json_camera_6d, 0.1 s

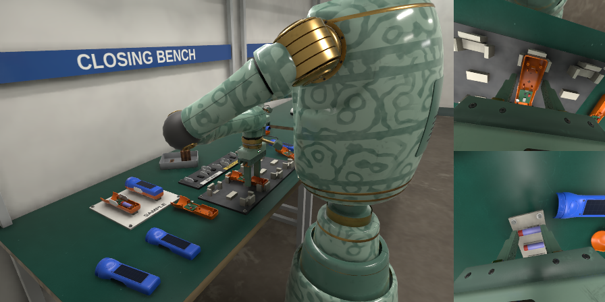R 155 -58 1351, 5 94 34, 81 16 -57, 45. L 88 96 932, 4 94 35, -57 31 -77, 51. Base. Camera 452, -5 -94 -35
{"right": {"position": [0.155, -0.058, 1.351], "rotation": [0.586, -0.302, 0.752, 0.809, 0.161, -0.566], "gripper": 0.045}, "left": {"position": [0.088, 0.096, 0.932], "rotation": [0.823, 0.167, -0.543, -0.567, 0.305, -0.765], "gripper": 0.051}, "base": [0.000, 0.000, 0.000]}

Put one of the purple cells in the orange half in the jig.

{"right": {"position": [0.154, -0.069, 1.346], "rotation": [0.587, -0.302, 0.751, 0.808, 0.161, -0.566], "gripper": 0.037}, "left": {"position": [0.087, 0.086, 0.927], "rotation": [0.823, 0.166, -0.543, -0.567, 0.305, -0.765], "gripper": 0.051}, "base": [0.000, 0.000, 0.000]}
